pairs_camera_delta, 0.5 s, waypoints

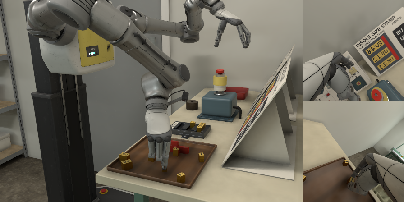R 36 172 841, 4 96 28, -3 28 -96, 5, tips 16 35 134, 17 65 136, 7 47 79, -11 44 70. L 327 -234 1238, 4 96 28, -88 -10 46, 104, tips 9 10 133, 25 -112 135, 6 -113 135, -11 -113 131. Base. Camera 435, -4 -96 -28

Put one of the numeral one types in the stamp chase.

R: position x=+8 y=-47 z=+12 rotation rx=-0.2 ry=-5.1 rz=-1.5 grip=-5 thumb thumb_x=+1 thumb_y=+15 thumb_z=-5 index index_x=+2 index_y=-14 index_z=-5 middle middle_x=+0 middle_y=+0 middle_z=-5 ring ring_x=+0 ring_y=+0 ring_z=-6 | L: position x=+0 y=+0 z=+0 rotation rx=+0.0 ry=+0.0 rz=-0.1 | base forward=+0 left=+0 turn_left=+0.0
